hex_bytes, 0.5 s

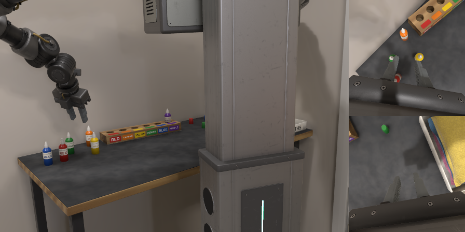R 207 297 1422, -7 98 19, 93 0 36, 30. L -341 286 1243, 4 87 50, 92 16 -35, 38. Base. Camera 425, -1 23 97, 100 4 0

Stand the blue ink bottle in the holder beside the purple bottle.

800800800800800800B9D5E070C70F7FF729474A8A800800800
